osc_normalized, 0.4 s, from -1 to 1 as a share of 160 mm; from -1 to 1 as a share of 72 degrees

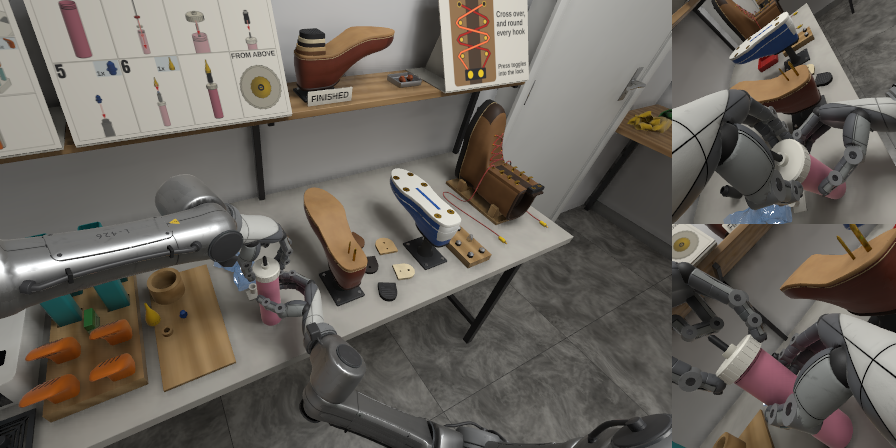R 627 1 109, 76 64 -13, 64 -77 -1, 40, tips 13 19 134, 25 74 136, 6 75 135, -11 76 131. L 627 7 175, 1 1 -100, -28 96 0, 47, tips 13 -18 134, 26 -81 135, 7 -82 135, -11 -46 61. Base. Camera 176 118 713, 64 -37 -67, -44 -89 7

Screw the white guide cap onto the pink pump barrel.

[0.002, 0.004, -0.002, 0.000, 0.000, 0.000, 0.52, -0.006, 0.000, -0.006, 0.000, 0.000, 0.000, 0.000, 0.000, 0.000, 0.000, 0.000, 0.000, 0.011, 0.007, 0.000, -0.001, 0.006, -0.596, 0.38, 0.000, -0.001, 0.006, 0.000, 0.000, 0.000, 0.000, 0.000, 0.000, 0.000, 0.000, 0.000, 0.000, 0.000, 0.000]
